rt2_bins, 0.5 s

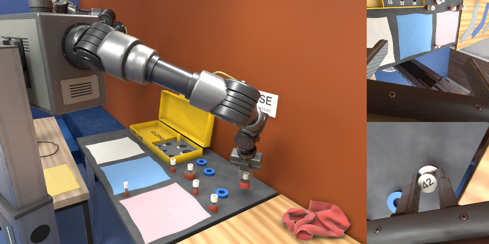R 500 -518 884, 33 9 -94, 26 -96 0, 24. L 536 176 1256, -16 -63 -76, -47 -63 62, 110. Base. Camera -350 -877 1427, 74 59 -34, 63 -78 1

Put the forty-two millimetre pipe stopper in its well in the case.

0 137 192 159 128 128 122 213 128 128 128 128 128 128 0 128 128 128
